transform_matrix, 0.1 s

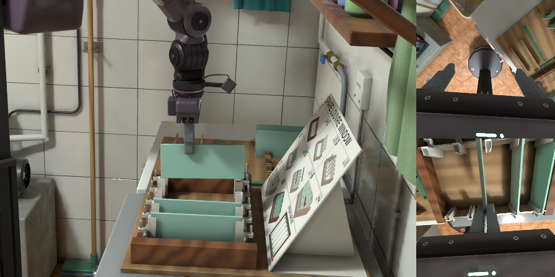R 132 -522 186, 3 -2 -100, -70 -71 -1, 4. L 481 36 479, 0 0 -100, 0 -100 0, 110. Base. Camera -783 -1547 669, 65 69 -32, 73 -68 4
right matrix: 0.710 -0.704 0.028 0.132 -0.703 -0.711 -0.020 -0.522 0.034 -0.006 -0.999 0.186; gripper: 0.004
left matrix: 1.000 0.000 -0.001 0.481 0.000 -1.000 0.002 0.036 -0.001 -0.002 -1.000 0.479; gripper: 0.110
base: 0.000 0.000 0.000

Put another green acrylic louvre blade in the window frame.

right matrix: 0.710 -0.704 0.027 0.117 -0.704 -0.710 -0.022 -0.529 0.034 -0.003 -0.999 0.175; gripper: 0.000
left matrix: 1.000 0.000 -0.003 0.482 0.000 -1.000 0.002 0.036 -0.003 -0.002 -1.000 0.479
